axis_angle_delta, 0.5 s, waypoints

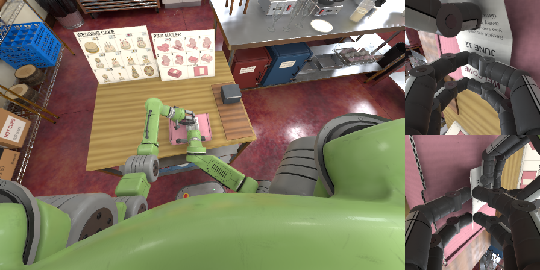R 469 -15 878, 76 -5 -65, 64 -5 76, 0, tips 18 -7 146, 18 8 146, -18 8 147, -18 -7 146. L 543 -21 861, 0 -69 -72, 9 72 -69, 0, tips 18 1 143, 18 -8 146, -18 -9 146, -18 0 143. Base. Camera 113 12 1601, 40 -9 -91, -19 -98 2

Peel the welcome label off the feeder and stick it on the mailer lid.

right position: -0.1 0.0 0.7; rotation: 0.83 0.55 0.09 0.1; gripper: 1.6; thumb: 0.0 -1.2 0.0; index: 0.0 0.9 0.1; middle: 0.0 0.9 0.0; ring: 0.0 -1.2 0.0
left position: -0.2 0.0 -0.7; rotation: -0.19 0.94 -0.28 0.6; thumb: 0.0 -2.4 -1.7; index: 0.0 4.2 -3.2; middle: 0.0 4.5 -3.3; ring: 0.0 -3.6 -2.7
base: 0.0 0.0 0.0
